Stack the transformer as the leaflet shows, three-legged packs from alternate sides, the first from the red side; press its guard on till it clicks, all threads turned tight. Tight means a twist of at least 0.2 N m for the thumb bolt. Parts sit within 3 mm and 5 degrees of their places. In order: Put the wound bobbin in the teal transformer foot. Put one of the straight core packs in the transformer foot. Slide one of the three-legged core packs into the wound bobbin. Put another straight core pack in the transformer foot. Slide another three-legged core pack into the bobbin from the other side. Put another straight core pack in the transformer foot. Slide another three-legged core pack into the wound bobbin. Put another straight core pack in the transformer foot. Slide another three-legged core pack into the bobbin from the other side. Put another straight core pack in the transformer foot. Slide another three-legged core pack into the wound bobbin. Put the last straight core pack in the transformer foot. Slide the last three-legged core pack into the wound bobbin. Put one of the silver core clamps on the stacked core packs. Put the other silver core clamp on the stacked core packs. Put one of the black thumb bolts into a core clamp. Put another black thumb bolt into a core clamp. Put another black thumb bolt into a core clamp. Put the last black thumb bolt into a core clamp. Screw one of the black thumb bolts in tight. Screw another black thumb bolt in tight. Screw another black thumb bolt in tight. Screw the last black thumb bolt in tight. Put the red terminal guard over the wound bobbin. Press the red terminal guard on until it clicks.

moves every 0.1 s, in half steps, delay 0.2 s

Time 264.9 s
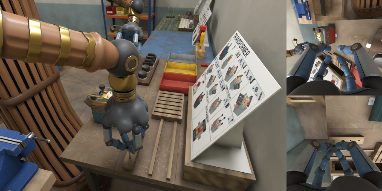C535 R490607337501600500586499552019t500481678i519500679m500519678r481500678e410492284 L480585453483571432444550566035t500528679i527500679m500472679r472500678e444527594

R483424549
R479428560e518458510
R476438568e524462515
R475456578e530476517
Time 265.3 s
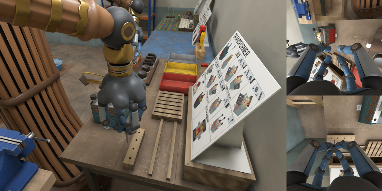C535 R487590345501600500586499551019t500481678i519500679m500519678r481500678e411480285 L480585453483571432444550566035t500528679i527500679m500472679r472500678e444527594

R472474586501500503500e539492522
R471486589e548496527
R470496591
R469500589
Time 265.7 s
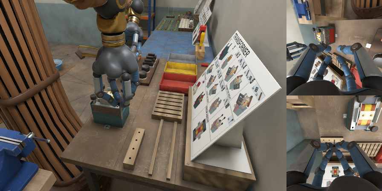C535 R481581363500600500586500551019t500481678i519500679m500519678r481500678e418476289 L480585454483571432444550566035t500528679i527500679m500472679r472500678e444527594

R472504579
R480512550
R490520522
R494516504
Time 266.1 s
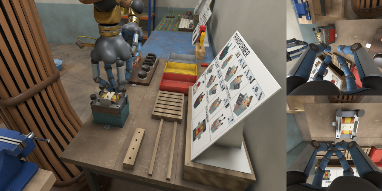C535 R476582381500600499586500551019t500481678i519500679m500519678r481500678e428479295 L480585454483571432444550566035t500528679i527500679m500472679r472500678e444527594

R496506499
hold
hold
hold
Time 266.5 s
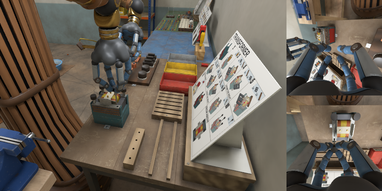C535 R475585383500600500586500551019t500481678i519500679m500519678r481500678e429481296 L480585453483571432444550566035t500528679i527500679m500472679r472500678e444527594

R498508499499500497500e505500504
R496516499497500497500e510500508
R496518499
R496516499
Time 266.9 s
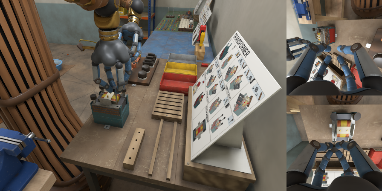C535 R475586383501600499586500551019t500481678i519500679m500519678r481500678e429481296 L480585454483571432444550566035t500528679i527500679m500472679r472500678e444527594

R498518499
R498518499
R496522499
R496528499
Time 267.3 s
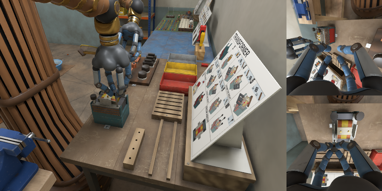C535 R475591383501600499586500551019t500481678i519500679m500519678r481500678e430484297 L480585454483571432444550566035t500528679i527500679m500472679r472500678e444527594

R498528499
R498524499501500498500
R496520499
R496516499
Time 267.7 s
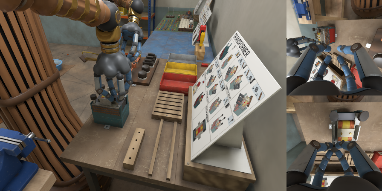C535 R475596383501600499586500551019t500481678i519500679m500519678r481500678e431488297 L480585454483571432444550566035t500528679i527500679m500472679r472500678e444526594

R496508499
hold
hold
R498502499
hold
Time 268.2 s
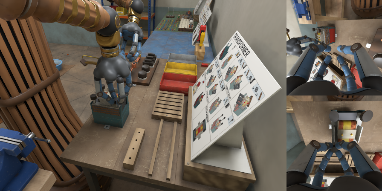C535 R475599383502600499586499551019t500481678i519500679m500519678r481500678e431490297 L480585454483571432444550566035t500528679i527500679m500472679r472500678e444526594

hold
Rt500503499i494500497m500495498r505500498
R498498499t500501500i499500500m500499500r501500500e505492504
R498490499t500499500i501500500m500501500r499500500e502490501
R498484499501500503500t500498500i502500500m500502500r499500500e500492500
R496480499t500498499m500502499r498500499
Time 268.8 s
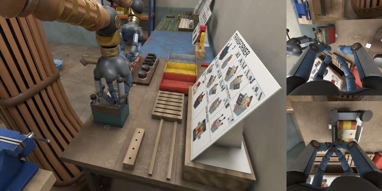C535 R475598383502600499586499551021t500479679i520499680m500520679r479500679e431489297 L480585454483571432444550566035t500528679i527500679m500472679r472500678e444527594

R496482499502494501500t500501500i498501499m501500500r501500499
R496492499502460501500t500504499i494501497m500495498r506500498
R498498499500424500500t500501501i499500500m500500501r501500501e507480505
R498500499500410500500t500501500i498500500m500499500r501500500
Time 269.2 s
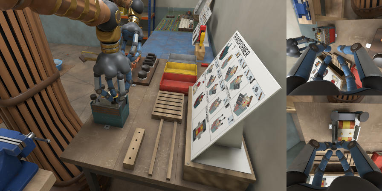C535 R475595383500600500582500557023t500478678i520500679m500521678r479500678e430487297 L480585454483571432444550566035t500528679i527500679m500472679r472500678e444526594

R498498499500408500500t500499501i502500501m500502501r498500501e511472510
R496498499500406500500m500500501
R496498499500406500500
R496500499500408500500t500501500e511480512
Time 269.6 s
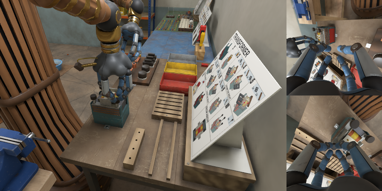C535 R475595383500600500528500596020t500480679i518500678m500520678r481500678e432482298 L480585454483571432444550566035t500528679i527500679m500472679r472500678e444526594

R498500499500408500500
R498498499500408500500e511480512
R497500497500408500500
R497500497500408500500e507482509
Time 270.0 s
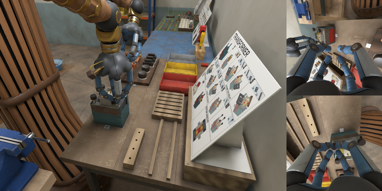C535 R475596383500600500457500590020t500480679i519500678m500520679r480500679e434477300 L480585454483571432444550566035t500528679i527500679m500472679r472500678e444527594

R498498499500406500500
R498498499500406500500e509482511
R496500499500408500500
R496500499500408500500e507486509
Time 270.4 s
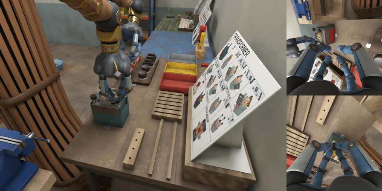C535 R475596383500600500408500539020t500481679i519500678m500520679r480500679e435473302 L480585454483571432444550566035t500528679i527500679m500472679r472500678e444527594

R498498499500408500500
R499498497500408500500e506484508
R496500499500408500500
R496500499500432500500e504490506
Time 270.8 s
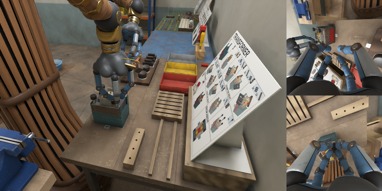C535 R475596383500600499405500470020t500481679i519500678m500520679r480500679e437469304 L480585454483571432444550566035t500528679i527500679m500472679r472500678e444526594

R496498499502470501500
hold
hold
R499500497t500501500m500499500
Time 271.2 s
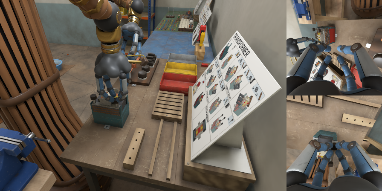C535 R475596383499600500424500434020t500481679i519500678m500520679r480500679e437466305 L480585454483571432444550566035t500528679i527500679m500472679r472500678e444527594

R498504499t500505500i496500500m500495500r504500500
R498508499501508498500
R498506499501540498500i496500500m500499500r505500500
R496504499500576500500t500504497i494500496m500491495r506500496e499518496
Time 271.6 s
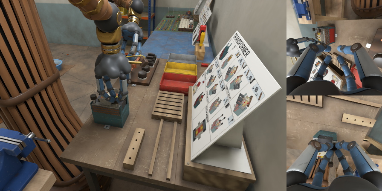C535 R475596383500600500423500437015t500484679i518500679m500518680r482500679e437467305 L480585454483571432444550566035t500528679i527500679m500472679r472500678e444527594

R496506499500592500500i493500495
R496506499500596500500e496526492
R496504499500596500500i494501497r502500499
R498504499500596500500e495522490
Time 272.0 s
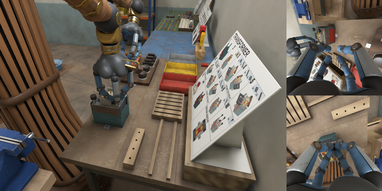C535 R475597383500600500400500495014t500484678i517499678m500517679r485500677e436471303 L480585454483571432444550566035t500528679i527500679m500472679r472500678e444527594

R498504499500596500500i495501498
R496504499500596500500e498524495
R496504499500596500500t500504498
R498504499500594500500
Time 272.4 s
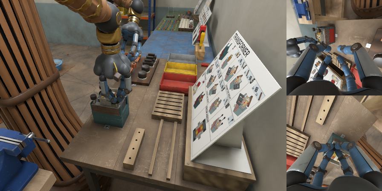C535 R475596383500600500423500563013t500484678i516499678m500517679r485500677e435475301 L480585454483571432444550566035t500528679i527500679m500472679r472500678e444527594

R498504499500594500500i496502498e496528494
R496504499500596500500
R496504499500596500500e494530494
R498504499500596500500
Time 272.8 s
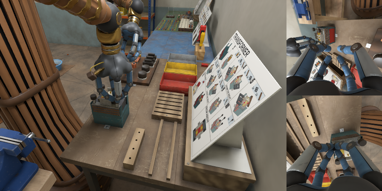C535 R475596383500600500484500599013t500484678i516500677m500516678r484500677e433480299 L480585454483571432444550566035t500528679i527500679m500472679r472500678e444527594

R496504499500596500500e494528494
R496504499501596498500
R496506499501596498500
R496506499500596500500i497500498m500495497r504500497e493534495
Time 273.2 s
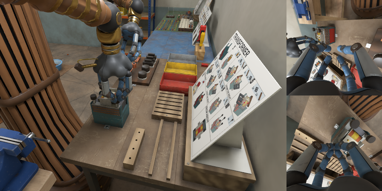C535 R475596383500600500554500584010t500485678i515500677m500515678r484500677e431486297 L480585454483571432444550566035t500528679i527500679m500472679r472500678e444526594

R496506499500594500500
R498506499500594500500e491536495
R496506499500596500500t500504498i495500498m499494497r505500498
R496506499500596500500t500505498i494501498m500493497r506500498e489536494
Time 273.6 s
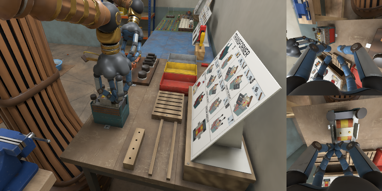C535 R475596383500600500596500527009t500485678i514499676m500514677r485500676e429493296 L480585454483571432444550566035t500528679i527500679m500472679r472500678e444527594

R496506499500596500500t500506497i493501497m499492496r507500497
R496506499500596500500i492501496m500491495r508500496e492536499
R496506499500596500500t500505497i491500495m499489494r509500495
R496506499501594498500t500505497i490500494r510500494
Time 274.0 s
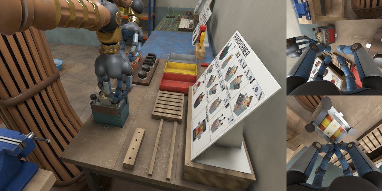C535 R475596383500600500593500464006t500488676i514500677m500514677r485500677e427498295 L480585454483571432444550566035t500528679i527500679m500472679r472500678e444527594

R496506499501594498500i489500493m500487492r511500493e484542497
R496506501500596500500t500507497i487501493m500486492r513500493
R497506501500598500500t500507496i486501492m499485491r514500492e489544502
R497506501500588500500t500508495i485500491m499484490r515500491
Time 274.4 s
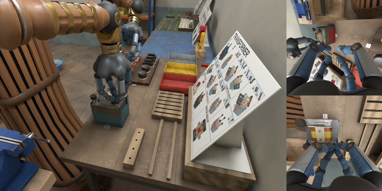C535 R475596383500600500546500411006t500488676i514499677m501513677r486500677e424506294 L480585454483571432444550566035t500528679i527500679m500472679r472500678e444527594

R497506501500550500500t500509494i484500490m500483489r516500490
Ri483500489m500482488r517500489
Rt500510494i482500489m500481488r518500489
Rt500511493i481500488m500479487r519500488
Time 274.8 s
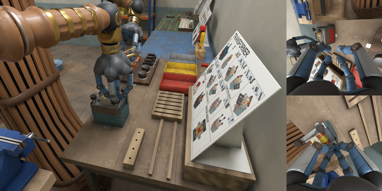C535 R475596383500600500498500400006t500488676i514500677m500514677r485500677e422514294 L480585453483571432444550566035t500528679i527500679m500472679r472500678e444527594

R496504501501506498500i482500488m500480487
R496500501501520498500t500505497i488500493m500487492r512500493e496506499
R497498501500514500500t500497501i499500499m500499499r501500499
R497496501500466500500t500492503i505500502m499506502r495500502
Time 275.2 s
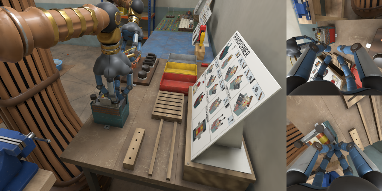C535 R475596383500600500494500400006t500488676i514500677m501514677r486500677e421514294 L480585454483571432444550566035t500528679i527500679m500472679r472500678e444527594

R497496501500422500500t500491503i506500502m499507502r494500502e511466498
R496498499500406500500i506500502
R496500499500404500500t500498500e511460498
R498500499502406501500i501500500m501500500
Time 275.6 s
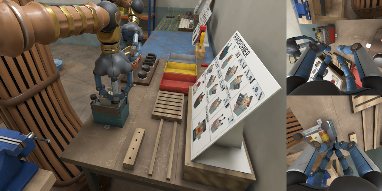C535 R475596383500600499537499407020t500480679i519500679m500520679r481500678e423509294 L480585454483571432444550566035t500528679i527500679m500472679r472500678e444527594

R498498499502406501500t500501500e514460503
R499498497500406500500m500499500
R497498497500406500500r501500500
R496498499500406500500e513470506
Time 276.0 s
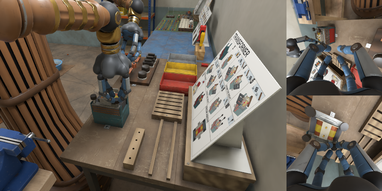C535 R475596383500600500585500448020t500480679i520500679m500520679r480500679e425502294 L480585454483571432444550566035t500528679i527500679m500472679r472500678e444527594

R498498499500406500500
R497500501500406500500e516468510
R498500499500408500500
R497498497500408500500e509470505
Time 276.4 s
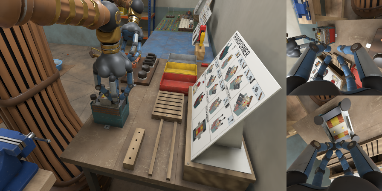C535 R475596383500600500596500527020t500480679i520500679m500519679r480500679e429493296 L480585454483571432444550566035t500528679i527500679m500472679r472500678e444527594

R496498499500406500500
R498498499500406500500
R498500499500406500500e513472511
R496500499500406500500
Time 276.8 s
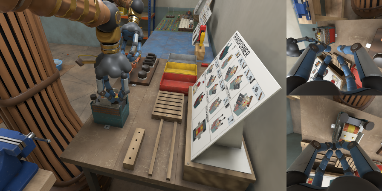C535 R475596383500600500554500584020t500480679i520500679m500519679r481500679e430487297 L480585454483571432444550566035t500528679i527500679m500472679r472500678e444526594

R496498499500406500500
R496498499500406500500e509478510
R499498497500406500500
R498498499500406500500e509476510
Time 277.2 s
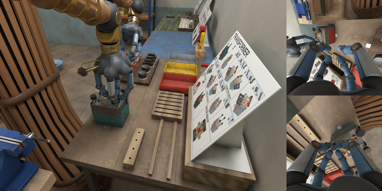C535 R475596383500600500494500600020t500480679i520500679m500519679r481500679e432482298 L480585454483571432444550566035t500528679i527500679m500472679r472500678e444526594

R498498499500408500500
R496498499500408500500e511480512
R496500499500406500500
R497500497500410500500t500503500i497500500m500496500r503500500e507484509
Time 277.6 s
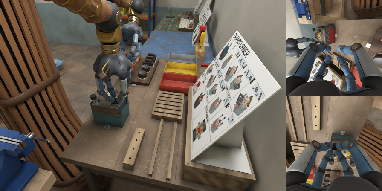C535 R475596383500600500423500564020t500480679i520500679m500519679r481500679e434476301 L480585454483571432444550566035t500528679i527500679m500472679r472500678e444527594

R498504499500430500500t500505500i495500500m500495500r505500500
R498506499501462498500t500502500i498500500m500498499r502500500
R497506497501520498500t500505497i493500496m500492495r507500496e499508497
R497506497500570500500
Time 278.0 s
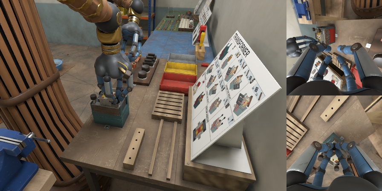C535 R475596383500600500401500517015t500483679i518500679m500517680r483500679e435473302 L480585454483571432444550566035t500528679i527500679m500472679r472500678e444527594

R496504499500592500500e494528492
R496504499500598500500
R496504499500598500500r504500498e494526492
R496504499500596500500m500494497
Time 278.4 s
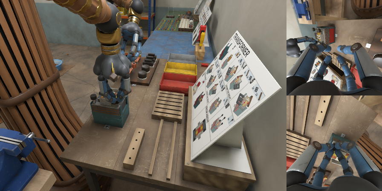C535 R475597383500600500429500571014t500483678i517499678m500516678r484500678e434477300 L480585454483571432444550566035t500528679i527500679m500472679r472500678e444527594

R496504499500596500500e491528489
R496504499500598500500i494501497
R496504499500598500500e494530494
R496504499500596500500
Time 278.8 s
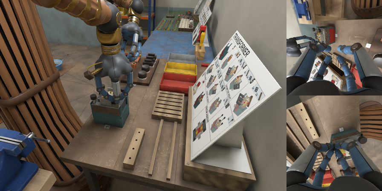C535 R475597383500600500495500600013t500483678i517499678m500516678r484500678e432483299 L480585454483571432444550566035t500528679i527500679m500472679r472500678e444527594

R496504499501596498500e490532492
R496504499501596498500
R496504499502596501500e488536492
R497504501502598501500
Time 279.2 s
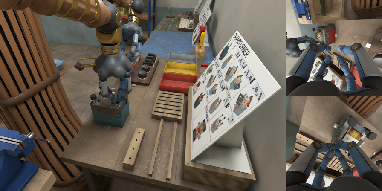C535 R475597383501600500555500584013t500483678i517500678m500516678r484500678e431487297 L480585454483571432444550566035t500528679i527500679m500472679r472500678e444527594

R497504501500598500500e491536495
R496504499500596500500
R496504499500596500500e491534497
R497504501500598500500r504498498
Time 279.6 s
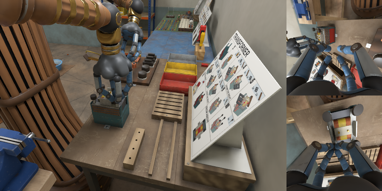C535 R475597383500600500597500526013t500484678i516500678m500516678r484501678e428494296 L480585453483571432444550566035t500528679i527500679m500472679r472500678e444527594

R497504501500598500500
R498504499501596498500e486542497
R496506499501596498500
R496506499500600500500m500494497r505500497e487542500
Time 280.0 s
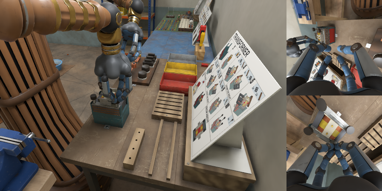C535 R475597383500600500585500447011t500485678i515500677m500515678r484500678e425503294 L480585454483571432444550566035t500528679i527500679m500472679r472500678e444527594

R496506499500600500500
R497506501500600500500e488548504
R497506501500596500500t500503498i496500498m500493497r506500497
R496506499500564500500t500503498i495500497m500492496r507499497
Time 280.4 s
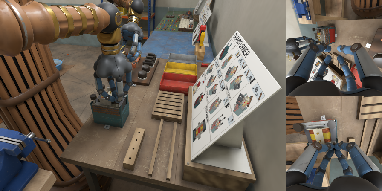C535 R475597383500600500535500406010t500485677i514500677m500515677r485501677e423510294 L480585454483571432444550566035t500528679i527500679m500472679r472500678e444527594

Rt500504498i493500496m500491495r508499496
R497506501501506498500t500504498i492501496m499491495r509500496
Rt500504498i491501495m499490495r510500495
Rt500504498i490501494m499489494r511500494
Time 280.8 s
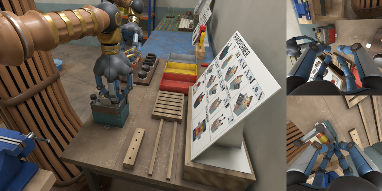C535 R475597383500600500499500400007t500488676i514499677m501514677r486500677e420516295 L480585454483571432444550566035t500528679i527500679m500472679r472500678e444527594

R497506501500502500500t500505498i489501494m499488494
R497502501500516500500t500502499i492501496m499492496r508500496e503502503
R497498501500524500500t500497501i499501499m499499499r501499499
R497496501500484500500t500493502i505501501m499505501r495499501
R497496501500432500500t500492503i506501502m500506502r494500502e511470498
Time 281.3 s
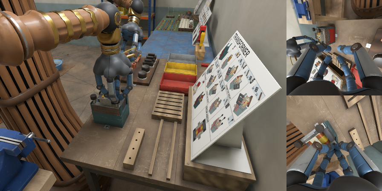C535 R475596383500600500494500400006t500488676i514499677m501514677r486501677e420516295 L480585454483571432444550566035t500528679i527500679m500472679r472500678e444527594

R498498499500408500500m500506502r494500502
R499498497500402500500t500498501r497500501e514454496
R496498499502402501500m500501500
R496498499502404501500e514462503
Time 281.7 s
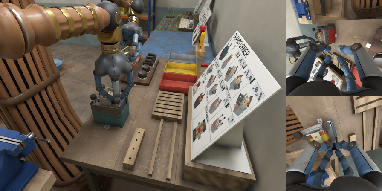C535 R475596383500600499532499405019t500480679i519500678m500519679r481500678e422512294 L480585454483571432444550566035t500528679i527500679m500472679r472500678e444527594

R498500499500406500500
R498498499500408500500e512466502
R496498499500408500500
R496500499500406500500e511468504
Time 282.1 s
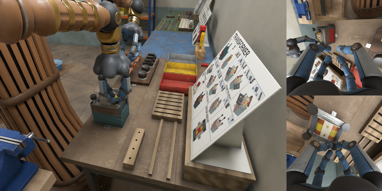C535 R475596383500600499588500453020t500480679i520500679m500520679r480500679e425502294 L480585454483571432444550566035t500528679i527500679m500472679r472500678e444527594

R498500499500406500500
R498498499502406501500e513464506
R499498497500406500500
R497498497500406500500
